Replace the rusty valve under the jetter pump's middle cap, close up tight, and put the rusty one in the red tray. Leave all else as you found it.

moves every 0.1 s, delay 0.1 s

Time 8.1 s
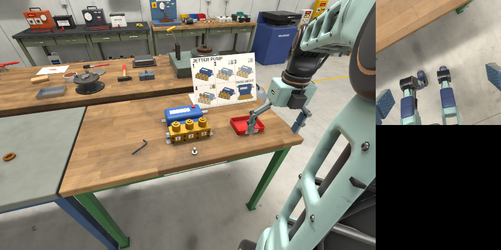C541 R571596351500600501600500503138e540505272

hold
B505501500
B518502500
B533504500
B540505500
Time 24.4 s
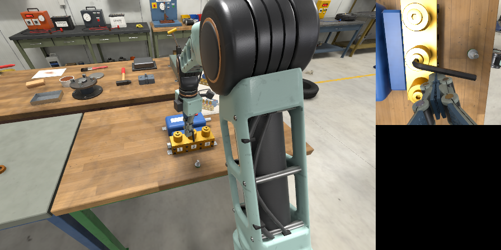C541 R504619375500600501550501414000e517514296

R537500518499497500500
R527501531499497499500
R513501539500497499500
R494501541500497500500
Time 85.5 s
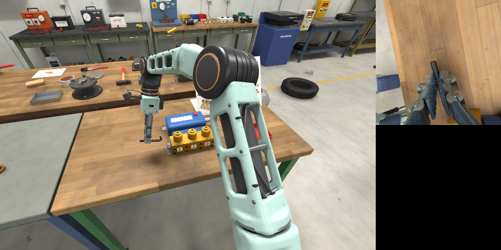C541 R458625370488595472464522591007e518534322

R474532484518472498500
R478528486515476499500
R482525489512479499500
R488523492508486499500
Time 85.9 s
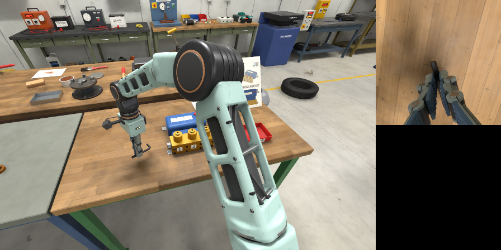C541 R448638363499600494431503572007e509531316

R493521496504493500500
R497517498501497500500
R500512499500499500500
R500506500
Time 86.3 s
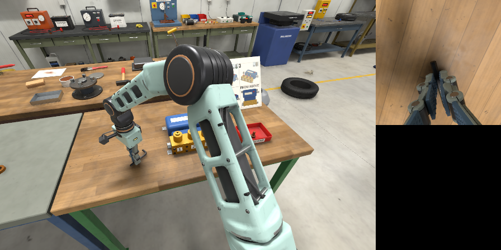C541 R445647361500600499423500564007e505532316

hold
R501502500500500500500
hold
hold
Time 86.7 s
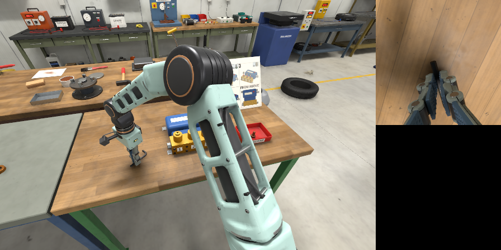C541 R445647361500600500423499564007e505532316

R500502500500500499514
hold
hold
hold
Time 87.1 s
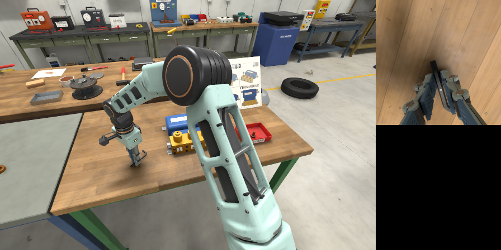C541 R445647361500600501423500564020e505532316

R501501500
R501491500
R501478500499501500540
R500463500500501501540
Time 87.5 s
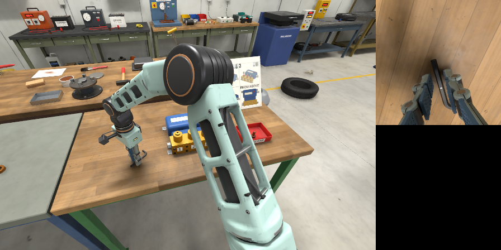C541 R445644361500600500423500564022e505532315

R500455501500500500540
R500451500500499500538
R499453500
R500464500
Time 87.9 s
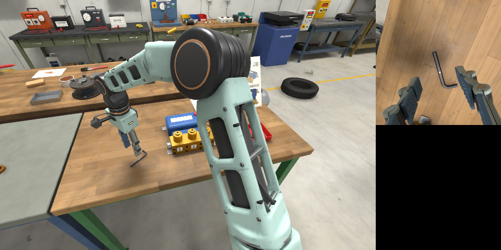C541 R445624361499600501423499564065e509525310

R500477500499500499500
R500488501
hold
hold
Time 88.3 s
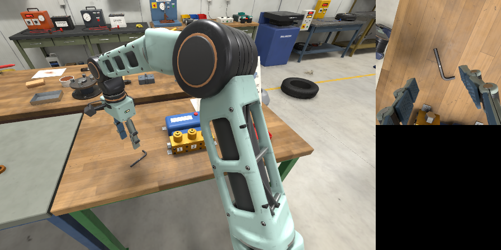C541 R445615361500600500423500564070e510523307

hold
hold
hold
hold
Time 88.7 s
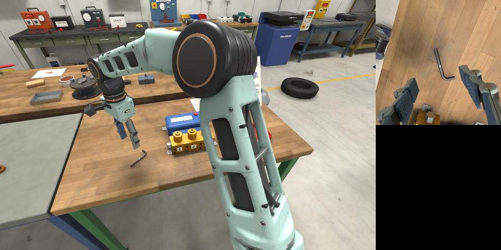C541 R445615361500600500423500564070e510523307

hold
hold
hold
hold
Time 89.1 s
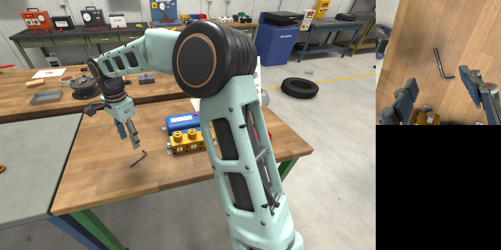C541 R445615361500600500423500564070e510523307

done
